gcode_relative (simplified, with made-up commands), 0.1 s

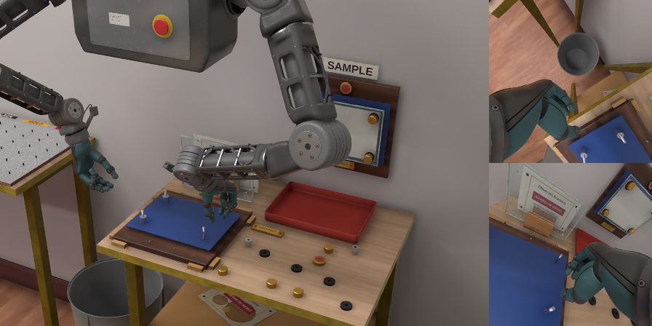R 75 -102 87, 1 0 -100, 96 -28 1, 27, tips 15 26 124, 24 68 126, 6 67 125, -10 40 66. L 90 240 94, -1 -86 -50, 1 -50 86, 30, tips 15 -24 125, 24 -69 125, 6 -70 126, -10 -40 66. Base. Camera -1231 -764 1025, 80 36 -47, 42 -91 1

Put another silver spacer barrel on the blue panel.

T1 G91 G1 X3.6 Y-19.4 Z-9.9 A0.0 B0.0 C-3.2 S26.8
T2 G91 G1 X0.0 Y0.0 Z0.0 A0.0 B0.0 C0.0 S30.1
